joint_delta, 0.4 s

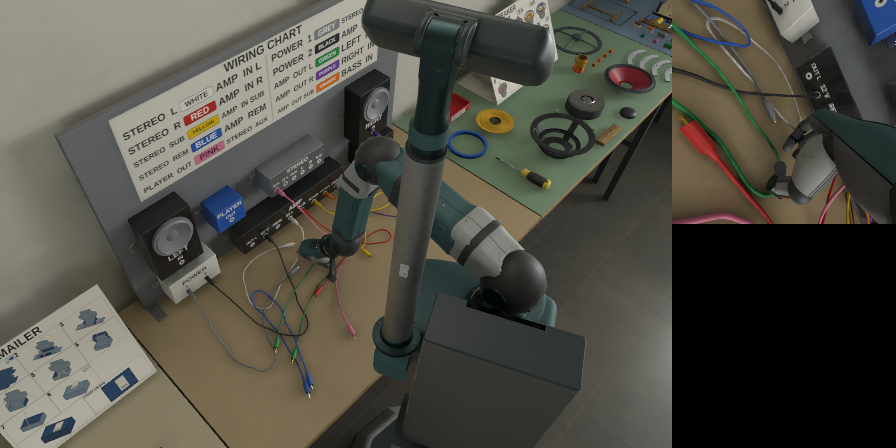R joints -64 72 99 -31 -24, 295 491 3, 26 -3 -97, 11 99 0, 10, tips 17 29 106, 18 65 108, 7 44 74. Torso joints 803. Base. Camera -579 94 1326, 60 23 -77, 36 -93 0

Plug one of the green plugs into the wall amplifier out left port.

R498513490497501492t501505500i500493500m500500500 B500500500
